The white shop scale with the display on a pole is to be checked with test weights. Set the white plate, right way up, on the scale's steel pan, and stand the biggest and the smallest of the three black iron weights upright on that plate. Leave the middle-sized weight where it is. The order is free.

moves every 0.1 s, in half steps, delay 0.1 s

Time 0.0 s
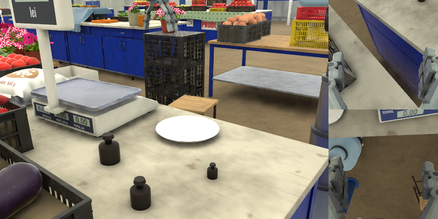C520 R494528531500600500425500567104e533436591 L606549362415547476484520597104e706533435

hold
R500502500500498500500
R500512500497492501500
R498528499494484506500
R499548497491472510500
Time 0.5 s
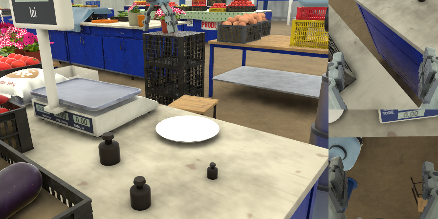C520 R494531531498600497421500562104e533439593 L606550362415547476484520597104e706533435

R502564494487460513500
R506576487484450518500
R515584480482442524500
R524586472477436531500e531604546
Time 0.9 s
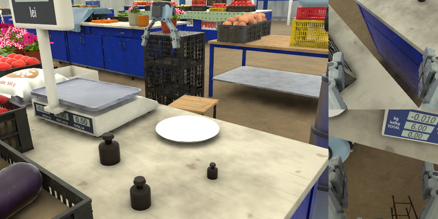C520 R495547529489598484405494530104e535451598 L606549362415547476484520597104e706533435

R533580462476432536500e549628556
R544572455474430540500 L501498503
R554560450474430546500
R564544445475432551500
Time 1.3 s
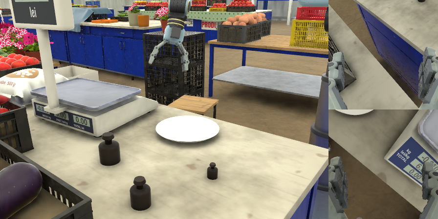C520 R504564520476588458408466482104e547477609 L606549362415547476484520597104e706533435

R570526447476438553500
R569510449478444556500
R567498455480452555500
R565490462483460551500
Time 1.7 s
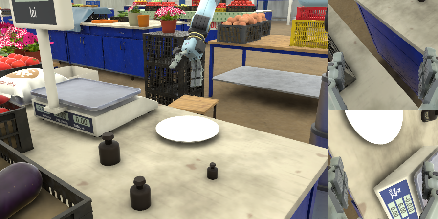C520 R519567509467567434443430457104e565495614 L606549362415547476484520597104e706533435

R557486468487468546500
R546484475490476537500
R533486481493482527500
R522492490496490518500
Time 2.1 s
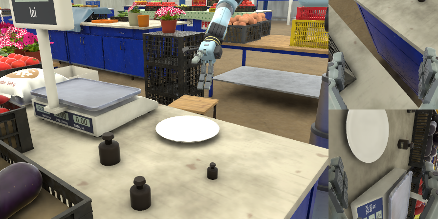C520 R529564503464552423476415454104e578503615 L606549362415547476484520597104e706533435

R509496497498496508500
hold
hold
R497480495499500497460
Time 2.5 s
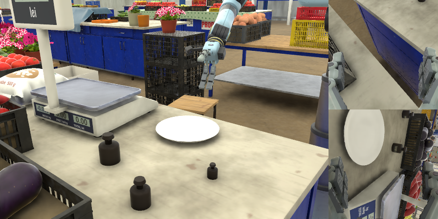C520 R530564503464550421479413454104e580504616 L606549362415547476484520597104e706533435

R495460490499500497460
R493440483501500498460
R492430480500500500460
R494440481500500500460
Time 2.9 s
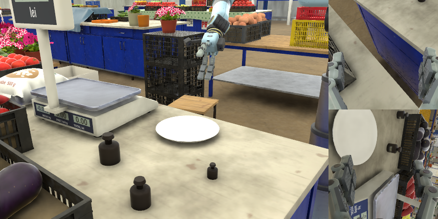C520 R529552500464550421479414454070e566492616 L606549362415546476484520597104e706533435

R496458486498500499460
R498476493498500499468
hold
hold
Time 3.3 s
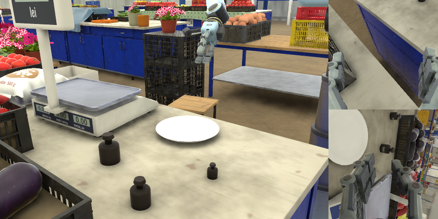C520 R528546498465550421478414455024e558485615 L606549362415547476484520597104e706533435

hold
hold
R500502500 L500498500
R499508502e502510501 Le501506498
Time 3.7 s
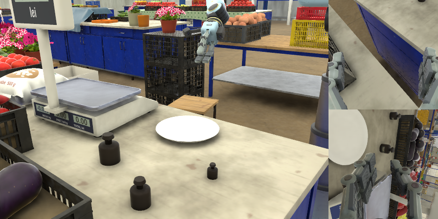C520 R528546498464550421478413455024e559486615 L606549362415547476484520597104e706533435

R499512502e498512499 Le501512496
R500516500e498516499 Le502516494
R500520500e498522499 Le502518492
R500524500e498526499 Le503522490
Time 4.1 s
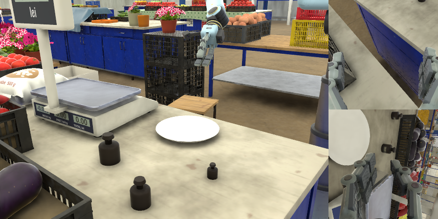C520 R528550498464550421478413455024e559489615 L606549362415547476484520597104e707536434

R500528500e498530499 L500496500e504526489
R500532500e498532499 Le504530487
R500536500e498536499 Le502532486
R502538501e498538499 Le502532486
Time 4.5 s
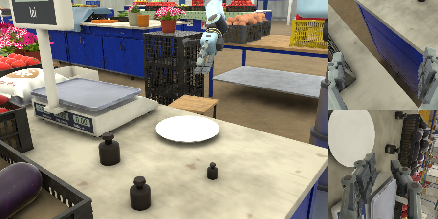C520 R528558498464550421478413455024e559496615 L606549362415547476484520597104e707542432

R502538501e502542501 Le503532484
R500540500e508548501 Le501530484
R500542500e512554502 L500498500e501530484
R500544500e512552502 Le501530484
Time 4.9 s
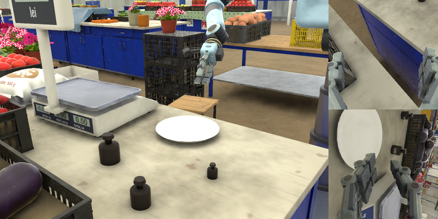C520 R528567498464550421478413455024e561506615 L606549362415547476484520597104e708549429

R500540500e503542499 Le501530484
R500536500e496534499 Le499530483
R502536501e494534498 Le499528483
R502538501e496536499 Le497528482
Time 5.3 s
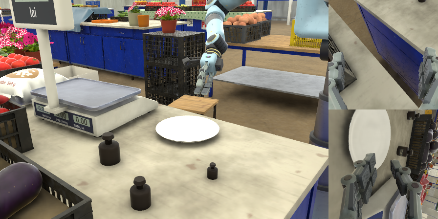C520 R528576498464550421478413455024e561515615 L606549362415547476484520597104e708555425

R500538500e494534498 Le498530480
R500534500e486526498 Le498530480
R500530500e480518496 Le498528480
R500528500e475510494 Le496526480
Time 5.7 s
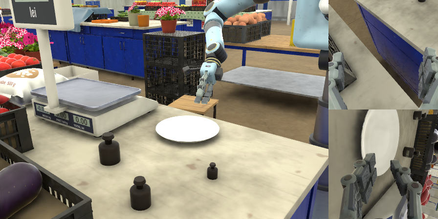C520 R528583498464550421478413455024e558521615 L606549362415547476484520597104e707561421

R500524500e479510493 Le497522484
R500520500e489512496 L500500500e497516489
R502514501e496512499 Le498512493
R501510503e498510499 L500502500
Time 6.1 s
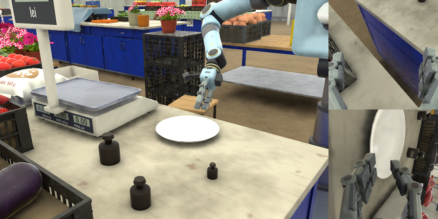C520 R528588498464550421478413455024e555523614 L606549362415547476484520597104e706565418

Re500506500
R500502500e500502500
Re500502500
hold
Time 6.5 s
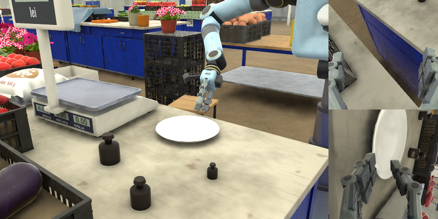C520 R528589498464550421478413455024e555524614 L606549362415547476484520597104e706566418

hold
R500502500
R496506499
R495508496501500503500
R497508495
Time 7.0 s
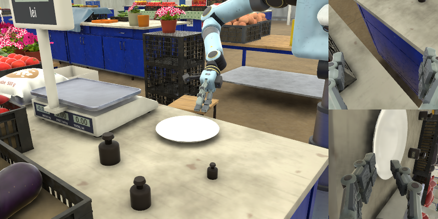C520 R527589497464550421478413455024e559528614 L606549362415547476484520597104e706566418

R497506495
R497508497
R497508495
R497508495500502500500
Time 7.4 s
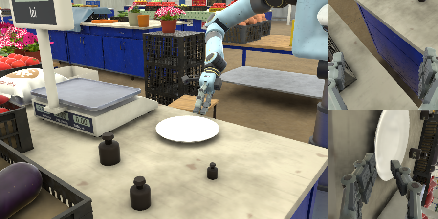C520 R527591496464550421479413454024e563534614 L606549362415547476484520597104e706566418

R497508497
R497508497
R497508495
R497508495
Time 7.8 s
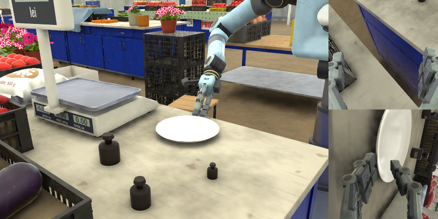C520 R526593495463550422479413455024e568540613 L606549362415547476484520597104e706566418

R499508497499500502500
R498510499
R500510500
R500510500
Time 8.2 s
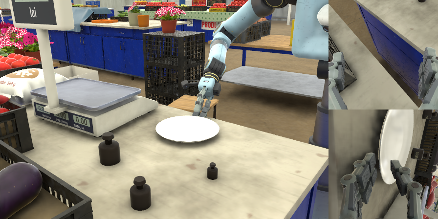C520 R525595495463550421479413455024e571544612 L606549362415547476484520597104e706566418

R500510500
R500510500
R500498500
hold
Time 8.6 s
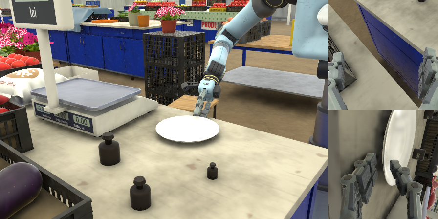C520 R526597495463549421479413455022e572546612 L606549362415547476484520597104e706566418

hold
hold
hold
hold
R494500492
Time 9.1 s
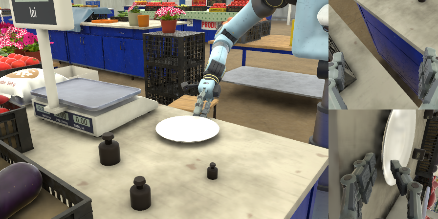C520 R526596494463550421479413455023e572545612 L606549362415547476484520597104e706566418

R489500482
R488500477
R488500477
R490498480
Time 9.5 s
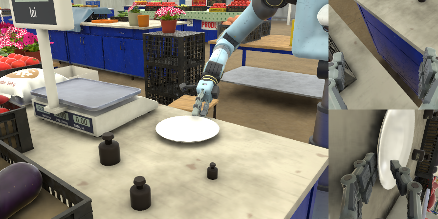C520 R523596490463550421479413455023e574552607 L606549362415547476484520597104e706566418

R492500485502500501476
R497500491
hold
hold
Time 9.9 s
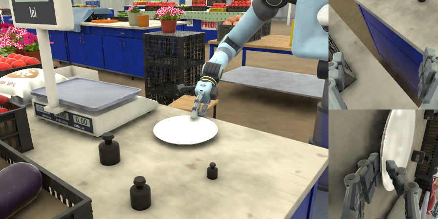C520 R522596488463550422479414454004e575555605 L606549362415547476484520597104e706566418

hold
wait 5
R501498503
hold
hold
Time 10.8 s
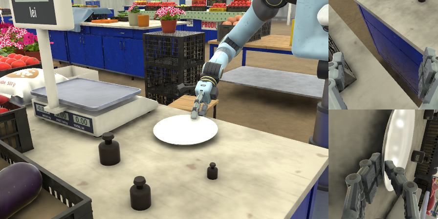C520 R522596488463550422479414454004e575555605 L606550362415547476484520597104e706566418

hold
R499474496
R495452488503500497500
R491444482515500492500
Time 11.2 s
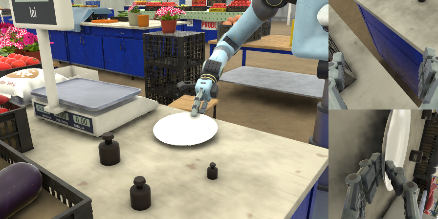C520 R522591487464552423478414453005e571552605 L606549362415547476484520597104e706566418

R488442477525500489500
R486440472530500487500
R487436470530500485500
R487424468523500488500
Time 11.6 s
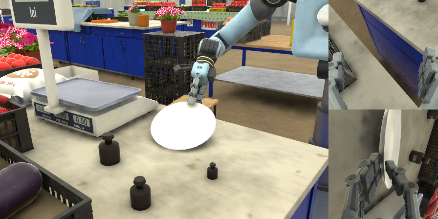C520 R519578482470570435471428437008e559554594 L606549362415547476484520597104e706566418

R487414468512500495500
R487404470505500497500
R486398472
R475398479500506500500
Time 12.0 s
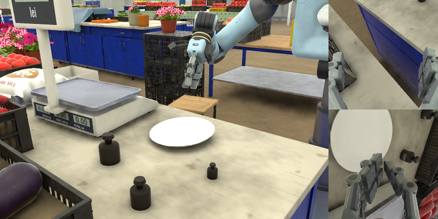C520 R516558475472574439469433432000e549556577 L606549362415547476484520597104e706566418

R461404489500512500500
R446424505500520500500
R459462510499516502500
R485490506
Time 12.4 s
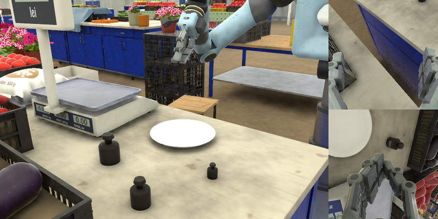C520 R507542475466575443462433436000e541551568 L606550362415547476484520597104e706566418

hold
hold
R490518511497510503524
R479538527496518507500
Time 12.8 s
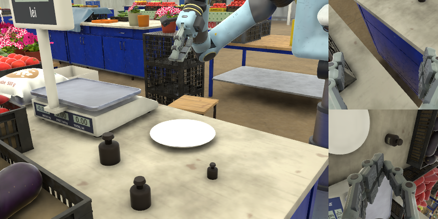C520 R506544476463574443461432438000e541551570 L606550362415547476484520597104e706566418

R472552539492524512500
R472562546488528517500
R483570551485524520500
R502574551484516522500
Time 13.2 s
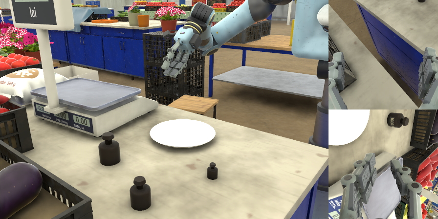C520 R500558486444564447458423452024e548546591 L606550362415547476484520597104e706566418

R537570542483500520500
R570564529485482514500
R591558517488472505500
R596554508490468497500
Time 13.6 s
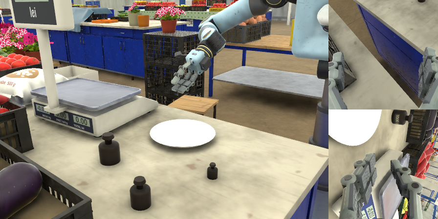C520 R513572493442550436471414458024e554532608 L606549362415547476484520597104e706566418

R581560497494470494500
R557568487498476493500
R525560481499488496500
R502544480499494497500
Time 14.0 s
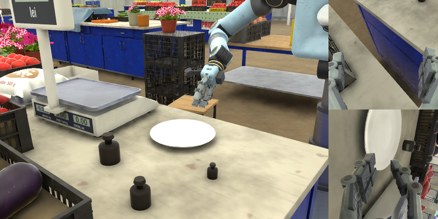C520 R526586491456550426475413457024e570547610 L606549362415547476484520597104e706566418

R496524486
R497508495
hold
hold
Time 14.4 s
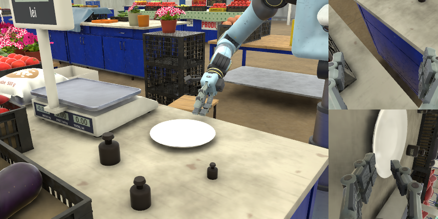C520 R526589489457550425475413456024e575552608 L606549362415547476484520597104e706566418

hold
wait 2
R498500499
hold
hold
